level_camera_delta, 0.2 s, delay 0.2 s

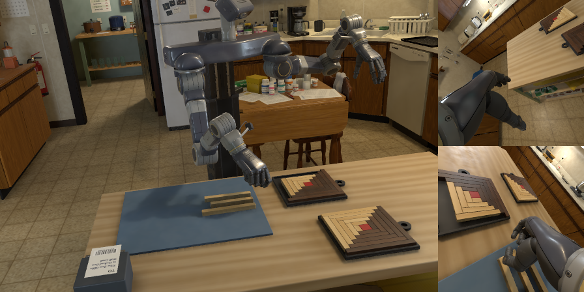R 78 645 1187, 3 100 5, 73 1 -69, 11, tips 18 29 106, 18 65 107, 7 43 74, -10 40 66, -21 39 60. L 567 412 1611, 0 100 0, -42 0 91, 96, tips 15 12 123, 21 -106 124, 4 -106 125, -13 -107 122, -28 -104 102. Base. Camera 696, -3 38 92, 100 8 0

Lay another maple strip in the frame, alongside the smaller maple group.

R446502480499548501501t500500500i500500500m500500500r500500500l499500500 L500500500 B500500500
